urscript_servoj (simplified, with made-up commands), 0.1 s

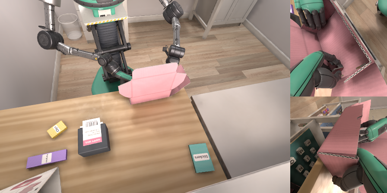R joints 32 27 -52 98 16 -40 -34, 550 -20 771, 69 -16 -70, 22 98 -1, 11, tips 14 31 124, 22 56 124, 5 58 124, -12 58 120, -27 59 109. L joints 53 34 -50 76 63 -71 -65, 577 195 780, 23 33 -91, -7 94 33, 17, tips 16 -54 118, 25 -73 126, 4 -99 123, -12 -70 122, -27 -72 109. Torso joints 248. Base. Camera 980 -136 1447, -48 24 -84, 37 93 5
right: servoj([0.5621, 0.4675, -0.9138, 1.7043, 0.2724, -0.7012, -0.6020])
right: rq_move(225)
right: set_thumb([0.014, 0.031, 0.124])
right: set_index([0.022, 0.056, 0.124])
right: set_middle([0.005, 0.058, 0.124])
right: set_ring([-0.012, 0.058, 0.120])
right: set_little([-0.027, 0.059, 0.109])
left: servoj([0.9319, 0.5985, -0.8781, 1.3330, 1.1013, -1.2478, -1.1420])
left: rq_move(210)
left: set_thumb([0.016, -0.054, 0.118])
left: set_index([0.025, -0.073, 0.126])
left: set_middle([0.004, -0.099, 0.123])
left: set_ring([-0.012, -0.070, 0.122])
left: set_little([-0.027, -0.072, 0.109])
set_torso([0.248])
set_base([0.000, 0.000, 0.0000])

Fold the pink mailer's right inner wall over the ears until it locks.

right: servoj([0.5615, 0.4698, -0.9140, 1.7023, 0.2716, -0.6919, -0.6048])
right: rq_move(228)
right: set_thumb([0.013, 0.030, 0.124])
right: set_index([0.021, 0.054, 0.124])
left: servoj([0.9589, 0.5743, -0.9235, 1.3282, 1.0205, -1.2874, -1.0753])
left: rq_move(250)
left: set_thumb([0.019, -0.066, 0.111])
left: set_index([0.024, -0.068, 0.126])
left: set_middle([0.003, -0.100, 0.124])
set_base([0.000, 0.000, 0.0001])
